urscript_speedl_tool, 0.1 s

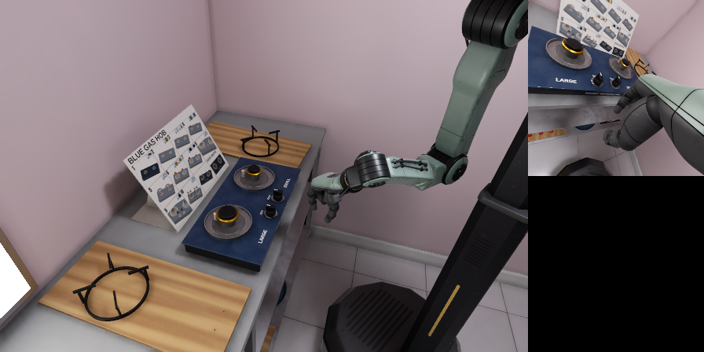R 180 707 755, -1 100 1, -54 -2 84, 25, tips 19 25 149, 20 87 150, 8 53 90, -13 48 80. Base. Camera 865, 1 61 80, 100 -1 0

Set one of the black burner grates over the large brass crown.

speedl(in_tool([0.000, 0.000, 0.000, 0.00, 0.00, 0.00]), a=5)
rq_move(198)
set_thumb([0.000, 0.000, 0.000])
set_index([0.000, 0.000, 0.000])
set_middle([0.000, 0.000, 0.000])
set_ring([0.000, 0.000, 0.000])
set_base([0.081, 0.001, 0.31])
